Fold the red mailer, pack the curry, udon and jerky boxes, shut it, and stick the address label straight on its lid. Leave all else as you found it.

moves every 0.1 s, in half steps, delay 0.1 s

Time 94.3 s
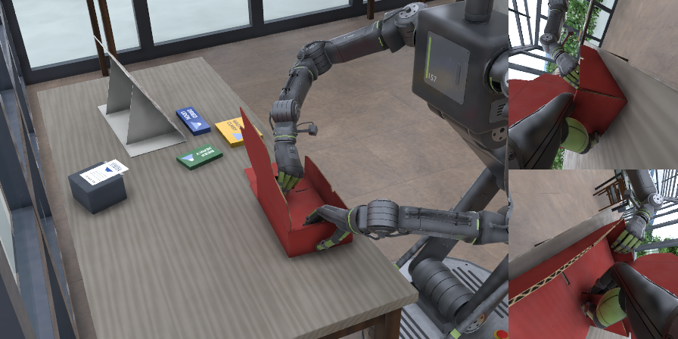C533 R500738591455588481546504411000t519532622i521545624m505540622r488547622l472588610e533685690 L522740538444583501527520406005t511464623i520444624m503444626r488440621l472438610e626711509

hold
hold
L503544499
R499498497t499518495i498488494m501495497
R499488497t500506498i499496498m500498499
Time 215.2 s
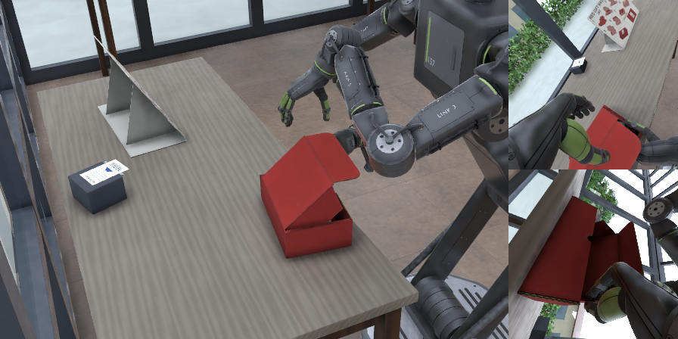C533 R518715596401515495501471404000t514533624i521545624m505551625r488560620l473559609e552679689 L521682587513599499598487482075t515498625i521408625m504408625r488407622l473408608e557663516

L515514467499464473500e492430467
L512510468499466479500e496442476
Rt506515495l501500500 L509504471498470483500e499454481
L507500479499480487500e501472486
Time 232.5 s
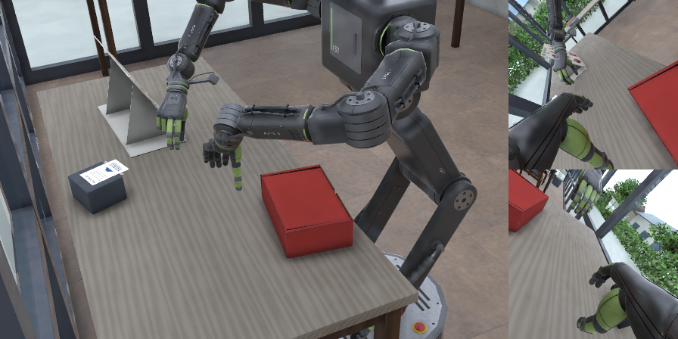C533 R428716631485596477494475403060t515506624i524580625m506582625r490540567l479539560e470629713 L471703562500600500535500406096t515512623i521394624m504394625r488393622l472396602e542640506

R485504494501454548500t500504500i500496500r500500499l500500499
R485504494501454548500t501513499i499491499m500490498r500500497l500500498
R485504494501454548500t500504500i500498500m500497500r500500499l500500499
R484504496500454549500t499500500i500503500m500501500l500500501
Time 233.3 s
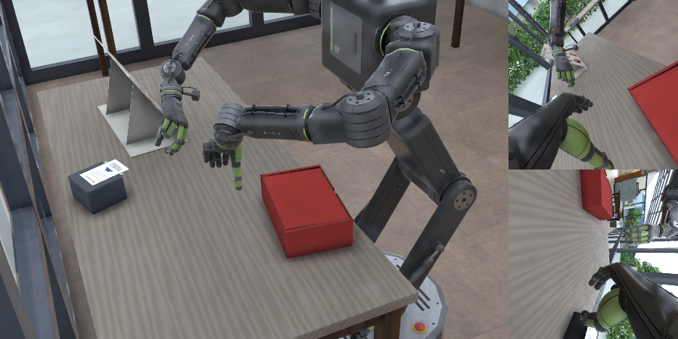C533 R418717628445571457565504424047t515515624i523578625m506578625r490540566l478539560e471641713 L471703563500600500535500406096t515512623i521394624m504394625r488393622l472396602e542640506

R480500496529464546500
R482498497533466547500
R481498499534466545500
R480498501532466545500e486470464
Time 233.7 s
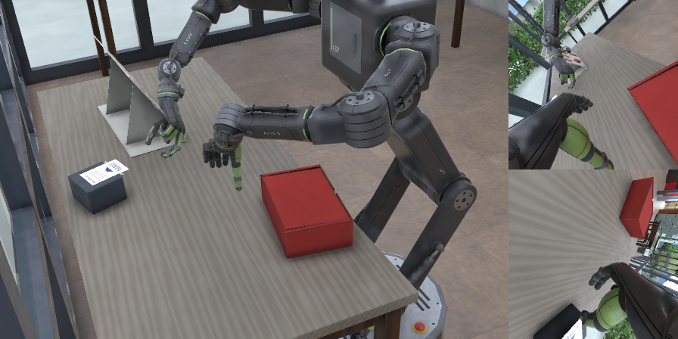C533 R413717627434560454575543449048t515515624i523578625m506578625r490540566l478539560e468636707 L471704562501600500535500406096t515512623i521394624m504394625r488393622l472396602e542640506

R480498501534464545500e488482470
R480498501534466545500e491484473
R478496502532466545500e492488476
R480498503534464545500e494494478
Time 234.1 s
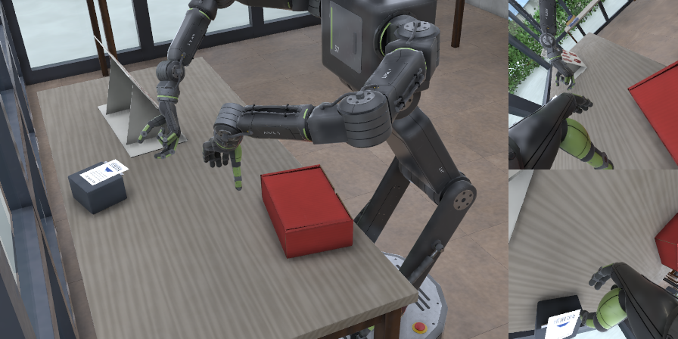C533 R408717627428548450563576482048t515515624i523578625m506578625r490540566l478539560e466630701 L471704562500600500535500406096t515512623i521394624m504394625r488393622l472396602e542639506

R477496504534466545500e495496481
R475498503532466545500e496510488
R473504502529468541500e498532499
R473522502519480527500e498552499 Le497500503
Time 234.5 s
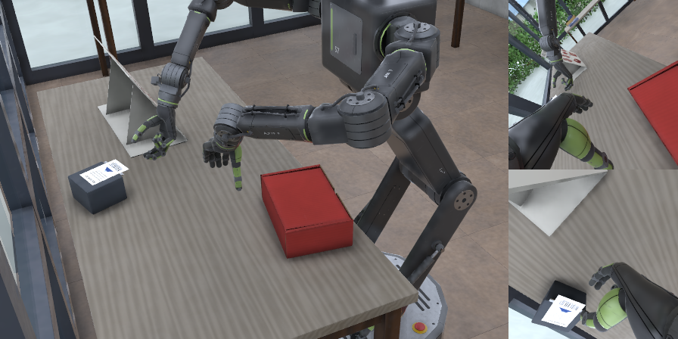C533 R403717627428537441535592515048t515515624i523578625m506578625r490540566l478539560e465630698 L471704562500600500535500406096t515512623i521394624m504394625r488393622l472396602e542640505

R475534503e498556493
R486528503e501538496
Re501514498
hold
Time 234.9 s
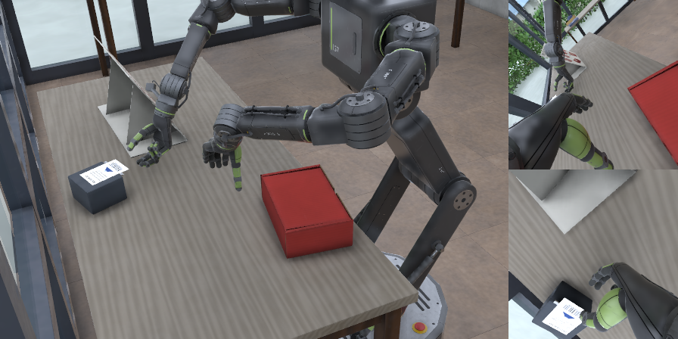C533 R398722627428534439526594522048t515515624i523578625m506578625r490540566l478539560e465639698 L471704562501600500535500406096t515512623i521394624m504394625r488393622l472396602e542640506

hold
hold
hold
R481502488t500506500i500495500m500495500
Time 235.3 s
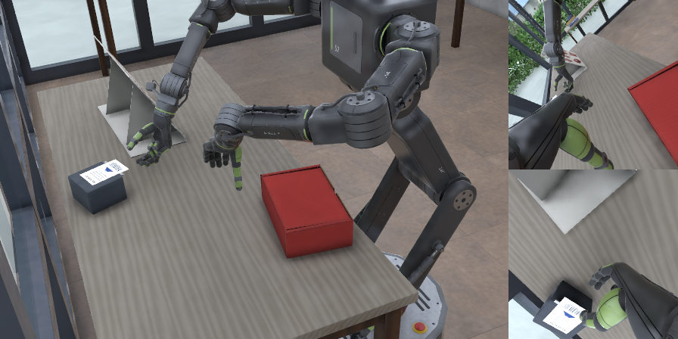C533 R399722627428534439526594522048t515515624i523578625m506578625r490540566l478539560e465639698 L471703562500600500535500406096t515512623i521394624m504394625r488393622l472396602e542640505

R463504475500498500500
R461504468i500496500m500495500
R469504470t500504500i500496500m500496500
R476500478t500504500i500496500m500496500
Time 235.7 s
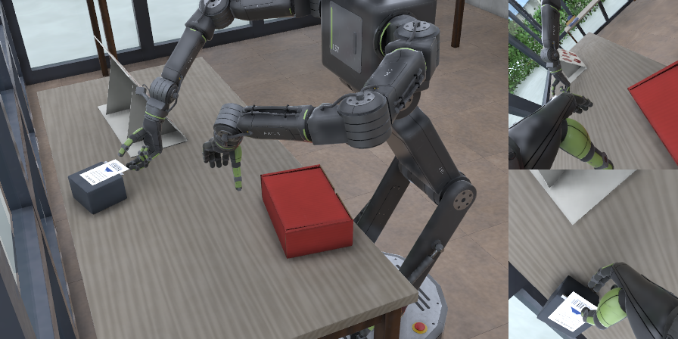C533 R391723622429534439526594523037t515521624i523573625m506572625r490540566l478539560e463642691 L471704562500600500535500406096t515512623i521394624m504394625r488393622l472396602e542640506

R486500486t500504500i500496500m500496500
R496498494t500504500i500496500m500496500
Rt500504500i500496500m500496500
Rt500504500i500496500m500496500
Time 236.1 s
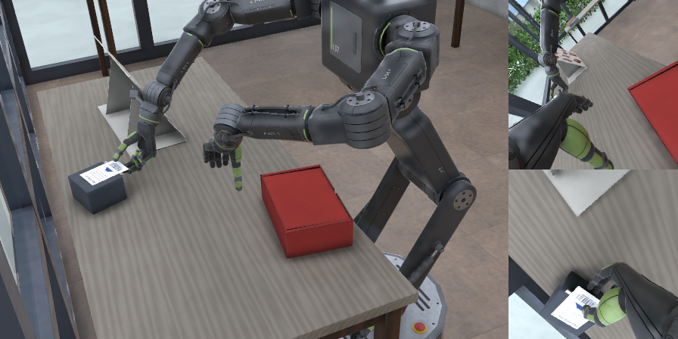C533 R388724619429534439526594523027t515526624i523567625m506567625r490540566l478539560e463645686 L471703562500600500535500406096t515512623i521394624m504394625r488393622l472396602e542640505

Rt500504500i500496500m500496500
Rt500505500i500496500m500496500
Ri500496500m500496500
Rt499505500i500496500m500496500
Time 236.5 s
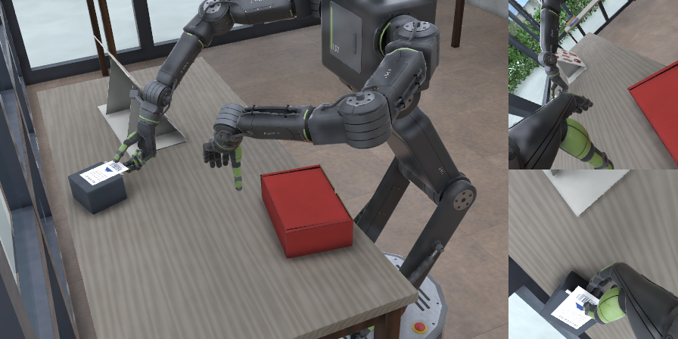C533 R388724619429534439526594523016t516531624i523562625m506562625r490540566l478539560e463645686 L471703562500600500535500406096t515512623i521394624m504394625r488393622l472396602e542640505

Rt499505500i500496500m500495500
Rt500505500i500496500m500495500
Rt500505500i500495500m500495500
Rt500505500i500495500m500495500
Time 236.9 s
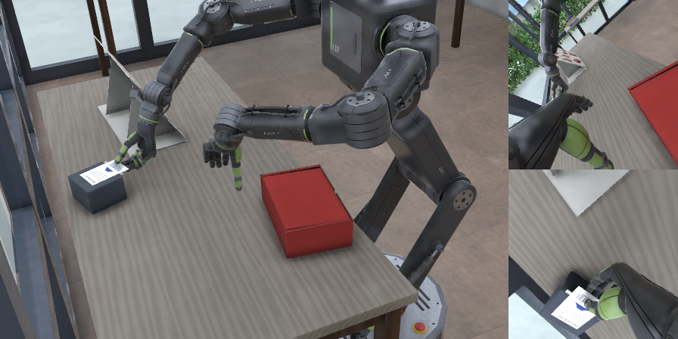C533 R388724619429534439526594523004t515538625i523557625m506555625r490540566l478539560e463645686 L471703562500600500535500406096t515512623i521394624m504394625r488393622l472396602e542640505

Rt500505500i500495500m500495500
R504494501t500502500i500499500m500499500
R505488504t501506498i500498499m500498499r500500499l500500499
R507482505t501510496i499497498m500496497r500500497l501500497
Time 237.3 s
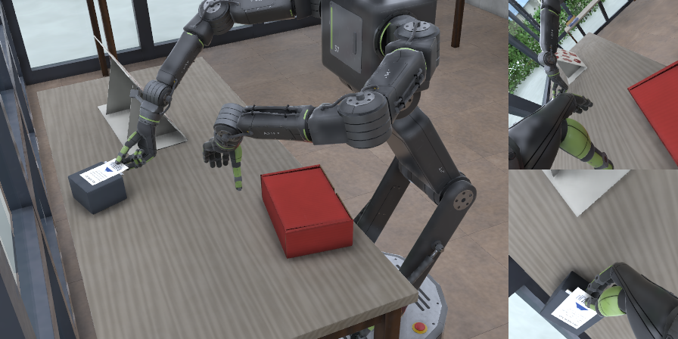C533 R388723619429534439526594522000t515539625i524553626m506553626r490540566l478539560e463644687 L471703562500600500535500406096t515512623i521394624m504394625r488393622l472396602e542640505

R512476509t501511496i499495498m499494497
R515466512m499495497r500500497l501501497
R516458513t501510496i499494498m499494497r500500497
R513454510l501500498
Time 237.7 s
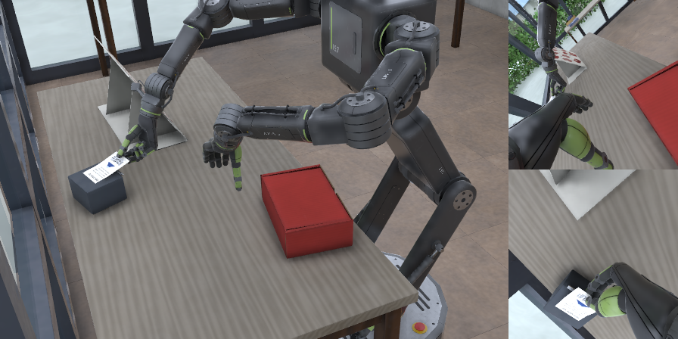C533 R390717621429534439526594523000t515541624i524553625m506553625r490540562l479540556e463641690 L471703562500600500535500406096t515512623i521394624m504394625r488393622l472396602e542640505

R512456509r500500497l500500498e502468516
R507470503
R504488501r500501497l500500498
hold
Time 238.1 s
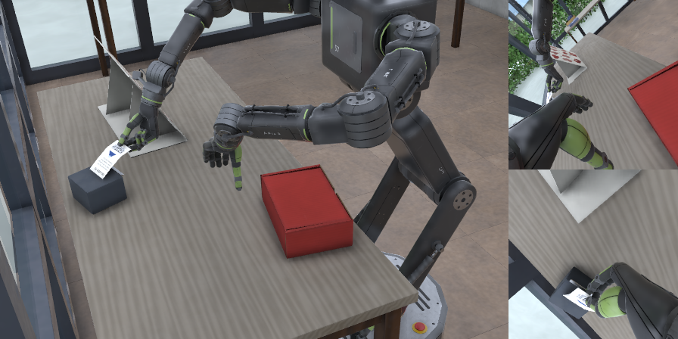C533 R392710623429534439526594523000t515541624i524552625m506552625r490540559l479540554e464634694 L471703562500600500535500406096t515512623i521394624m504394625r488393622l472396602e542640506

Rr500501498l500501498
hold
hold
Rr500501499l500501499
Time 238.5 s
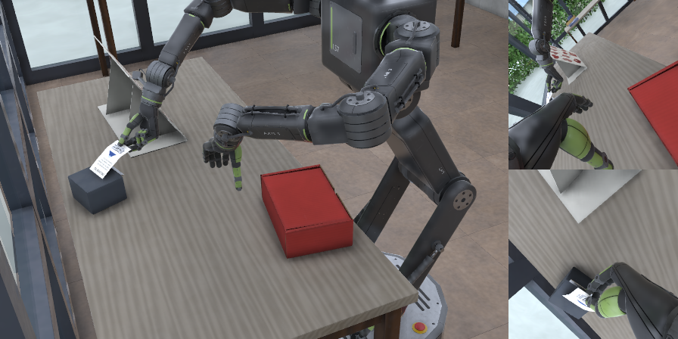C533 R392710623429534439526594523000t515541624i524552625m506552625r490542557l478541551e464634694 L471703562500600500535500406096t515512623i521394624m504394625r488393622l472396602e542640506

R504498501
hold
Rr499501499
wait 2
R503480499
R503462499
R502444501
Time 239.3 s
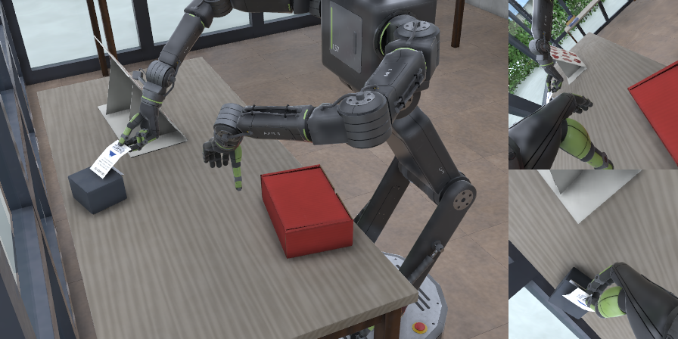C533 R392709623429534439526594523000t515541624i524552625m506552625r489543556l478542551e464634695 L471704562500600500535500406096t515512623i521394624m504394625r488393622l472396602e542640506

R504438501
R502446501
R503460499
R503478499
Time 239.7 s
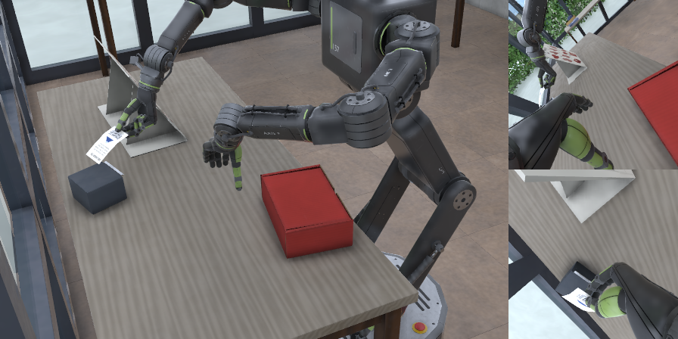C533 R392698623429534439526594523000t515541624i524552625m506552625r489543556l478542551e465628698 L471703562500600500535500406096t515512623i521394624m504394625r488393622l472396602e542640505

hold
hold
B499500500
B493504500
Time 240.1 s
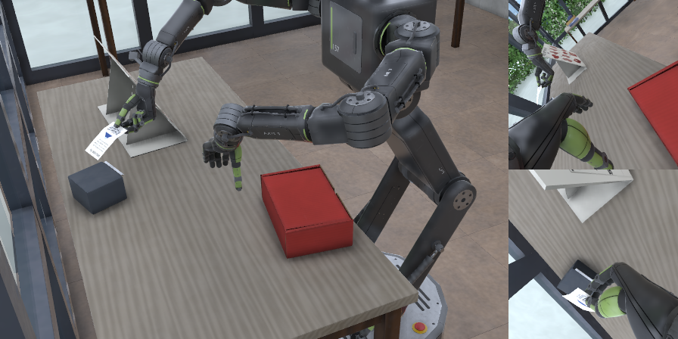C533 R392696623429534439526594523000t515541624i524552625m506552625r489543556l478542551e465627698 L471704562500600500535500406096t515512623i521394624m504394625r488393622l472396602e542640506

B480511501
B466518502
B456523502
B450526502
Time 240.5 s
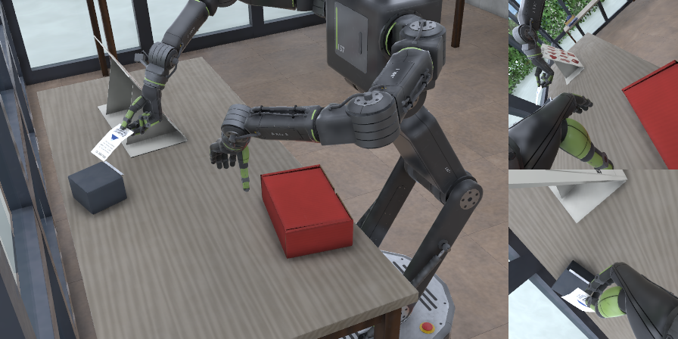C533 R399697622429535438526594523000t515541624i524552625m506552625r489543556l478542551e473627697 L478704562501600500535499406096t515512623i521394624m504394625r488393622l472396602e551639504

B450527502
B454525503
B463520502
B476512501
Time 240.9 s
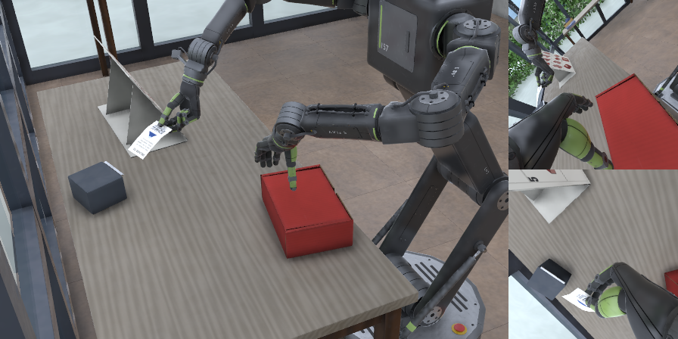C533 R428695617429534438525594523000t515541624i524552625m506552625r489543556l478542551e501627693 L508703557500600500536500407096t515512623i521394624m504394625r488393622l472396602e580640501

B490505500
hold
hold
hold
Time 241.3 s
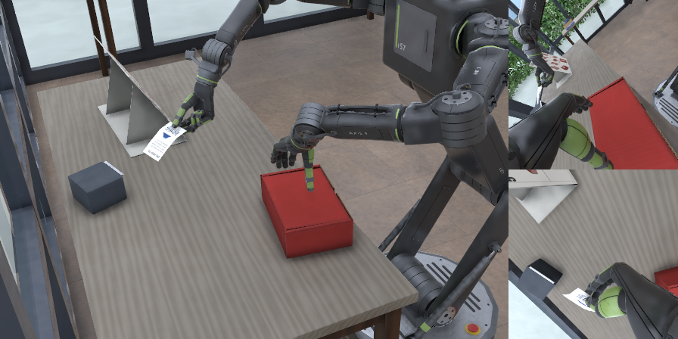C533 R432695616429534438525594523000t515541624i524552625m506552625r489543556l478542551e504627692 L512703557500600500536500407096t515512623i521394624m504394625r488393622l472396602e582640501

hold
hold
Rt500510497
R502498501
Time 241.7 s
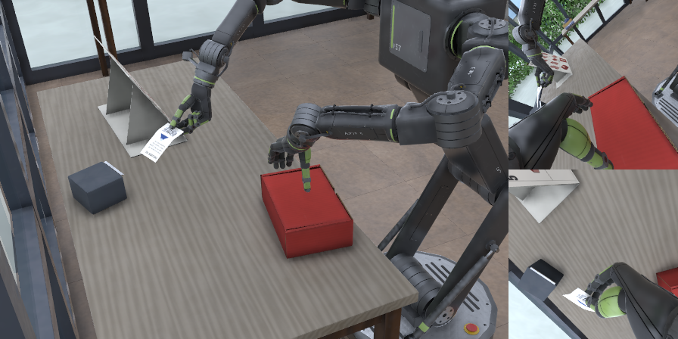C533 R431695617430534438525594523000t515541624i524552625m506552625r489543556l478542551e503627693 L511703557500600500536500407096t515512623i521394624m504394625r488393622l472396602e583639501

hold
hold
R526498489 L489496448500516500500t500496502i500506502m500505500r500505500l500503502
R553496476500502500500 L481492404500530500500t500488502i500517502m500512500r500512500l500509505
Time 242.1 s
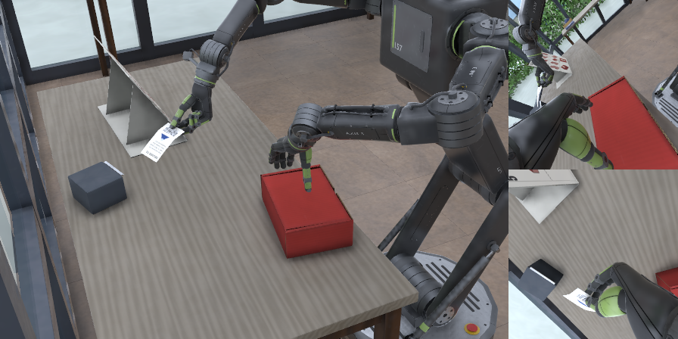C533 R431696617430534438526594523000t515541624i524552625m506552625r489543556l478542551e504627693 L511704557501600500536500407096t515512623i521394624m504394625r488393622l472396602e583640501

R573494465500508500500 L489492426502524501500t500488501m500512500
R587494456503514499500 L499496476t500489501i500510500m500511500r500510499l501509504
R592494453503518497500 L503498499t500493500i500509499m500512500r500511500l501509503
R595496452502520494500 Li500510500m500512500r500511500l500510502
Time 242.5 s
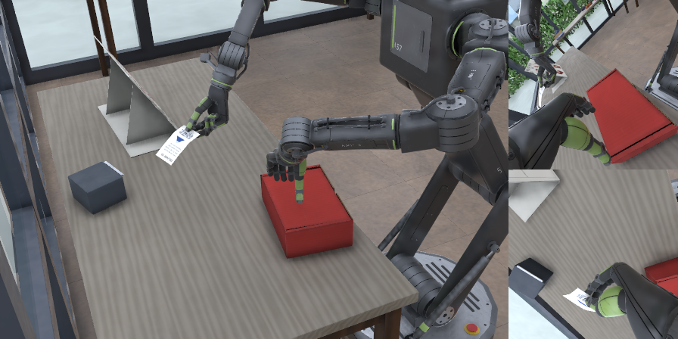C533 R445695610427535442527594522000t515541624i524552625m506552625r489543556l478542551e504624691 L508703543500600501522501402075t515500626i521411626m504407625r488406622l472405607e582642502

R595496452502520496500e491490447 Lt500498498i500511500m500512500r500512500l500513501
R593496452502520496500e492494441 Lt500492499i500512500m500512500r500512500l500511500
R593496452502520496500e494494431 Lt500490500i500512500m500512500r500512500l500511500
R593498452502520494500e496496425 Lt500488500i500506500m500511500r500512500l500510500
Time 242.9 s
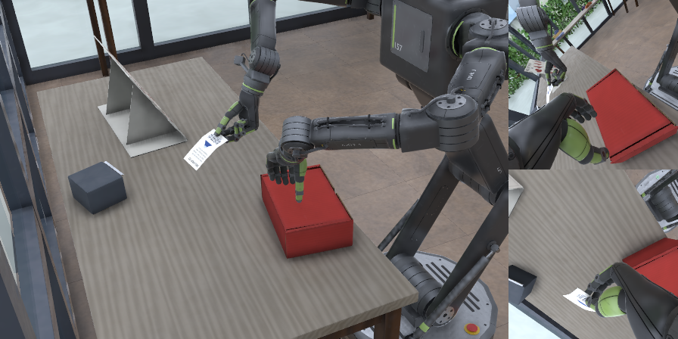C533 R466695600421539453534592520000t515541624i524552625m506552625r489543556l478542551e502621681 L508703544500600500521500402054t515493624i521425626m504423626r488421622l473421609e582642502

R593496452502520496500e499498422 Lt500489500i500505500m500506500r500505500l500504500
R594500454502520496500e503504417 Lt500489500m500503500r500504500l500503500
R592504453502520494500e508510411 Lt500498499i500503499m500502499
R592508453502520494500e514514408 Lt501488498i500508498m500504499
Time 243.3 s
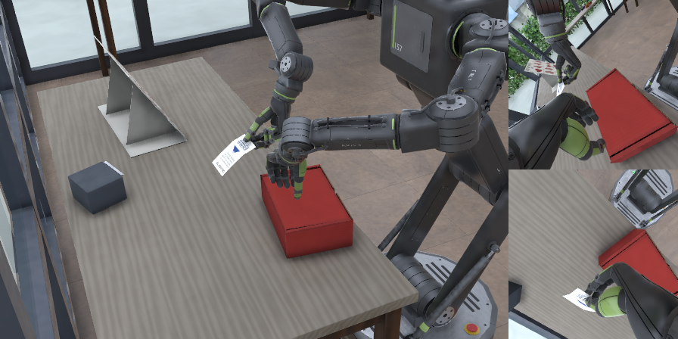C533 R485696590416542466539591516000t515541624i524552625m506552625r489543556l478542551e502621664 L509703543500600500522500402031t515479625i521433626m504433626r488432622l472429610e581642502

R591512453500520496500e521516407 Lt500497500i500501500m500501500
R592518455500518496500e526522409 Lt501488498i500504499m500502499
R592518455501512498500 Lt499501501i500496501m500498500e495494502
R588520460e527540429
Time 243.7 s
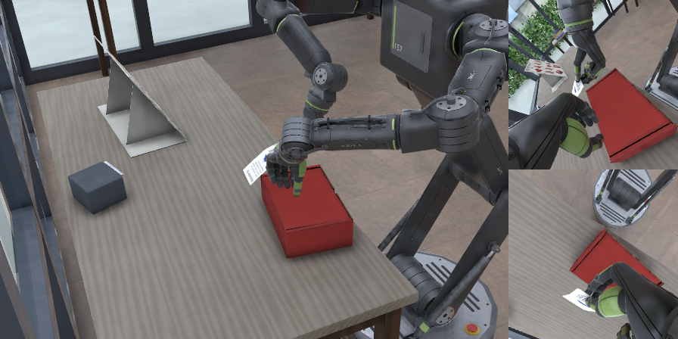C533 R505699580414546479545589511000t515541624i524552625m506552625r489543556l478542551e506624644 L508703543500600500522500402019t516471623i521438625m504436625r488433622l472431610e581642502

R569514468e520556452
R550512479e512550470
R525506491498500499500e508526486
Re503510493
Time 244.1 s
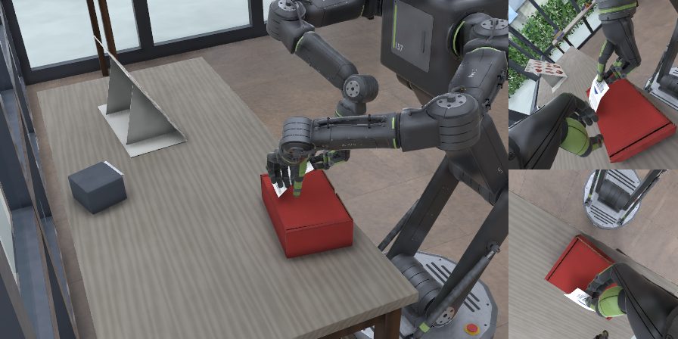C533 R520703572414547481545588510000t515541624i524552625m506552625r489543556l478542551e511633632 L509703543500600500522500402023t515473624i521434625m504434625r488433622l472431610e581641502

hold
hold
R501496503500500500500
hold
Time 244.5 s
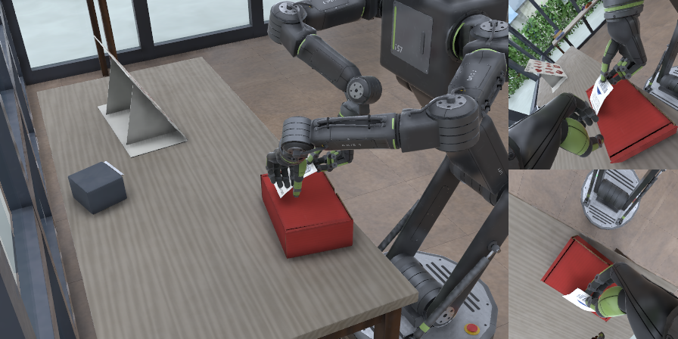C533 R521703572414547481546588510000t515541624i524552625m506552625r489543556l478542551e511634632 L509703543500600500522500402024t515473624i521434625m504434625r488433622l472431610e581641502

L499498502
L498498504
hold
hold
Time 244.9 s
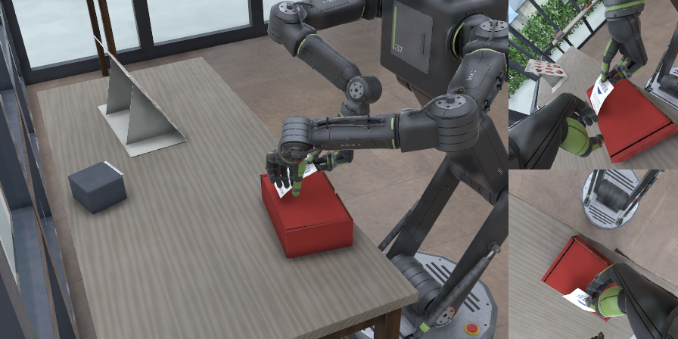C533 R521703572414547481546588510000t515541624i524552625m506552625r489543556l478542551e511634632 L508703543500600500522500402024t515473624i521434625m504434625r488433622l472431610e581641502

hold
R510516508501500498500i498494497e498530506 L505500515
R516532515502500496500e498558510 L505502530497500501500
R516538515502500496500e499564513 L497508549
R511536509500500496500e503554510 L491514563
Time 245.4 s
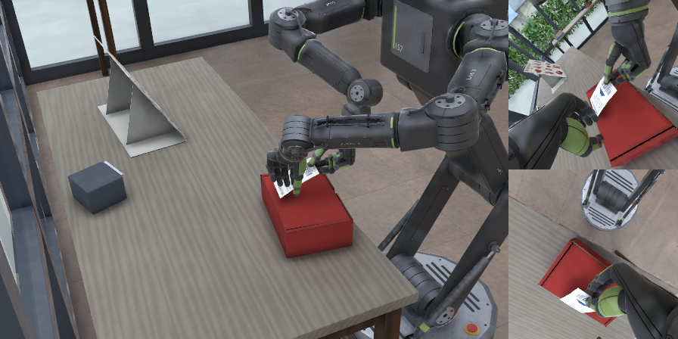C533 R523707573414548482547588511000t515541624i523552624m506552625r489543556l478542551e511640633 L509703546500600500522500402024t515473624i521434625m504434625r488433622l472431610e581641502

R511530505e506550507 L492522572
R509524504e507540505 L493528571
R507518503e505530504 L494530558
R505510504e502520505 L495528543
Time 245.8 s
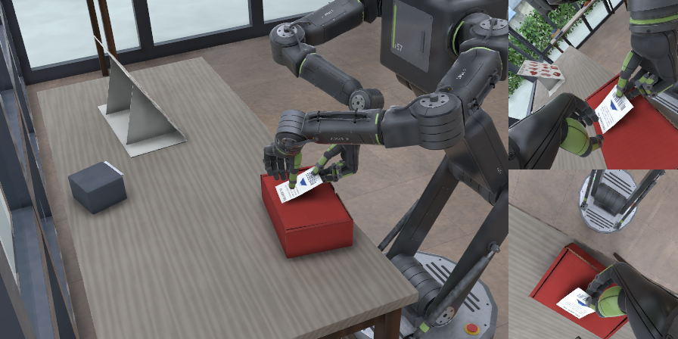C533 R525714574415550482549587510000t515541624i523552624m506552625r489543556l478542551e512651634 L507708560500600499521499402024t515473624i521434625m504434625r488433622l472431610e575643506

R503504503e500512506 L499516523
Re502506501 L501504509
Ri499495498m500494497
hold
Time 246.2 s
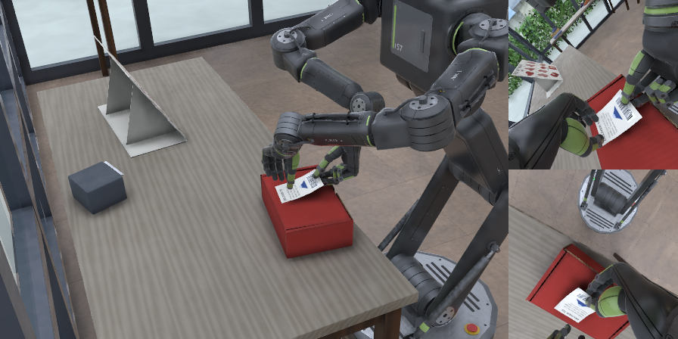C533 R525715574415550482549587510000t515541624i523552624m506552625r489543556l478542551e512654635 L506712565500600499522499402024t515473624i521434625m504434625r488433622l472431610e572645509

hold
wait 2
R498498504
hold
hold
